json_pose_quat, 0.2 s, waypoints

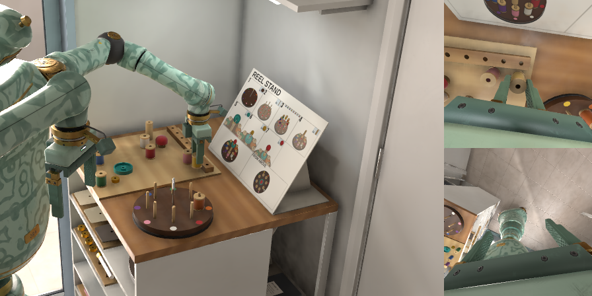R 375 -167 366, 0 0 -100, 0 -100 0, 110. L 344 588 59, 1 1 -100, 64 -76 0, 31. Base. Camera 979 -1145 1086, -27 84 -47, 94 33 5
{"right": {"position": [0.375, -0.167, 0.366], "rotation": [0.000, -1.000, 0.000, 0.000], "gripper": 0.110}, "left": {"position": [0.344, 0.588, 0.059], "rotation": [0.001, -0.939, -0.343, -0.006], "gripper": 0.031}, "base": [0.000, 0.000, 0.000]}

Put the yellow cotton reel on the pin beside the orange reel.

{"left": {"position": [0.351, 0.563, 0.085], "gripper": 0.000}}
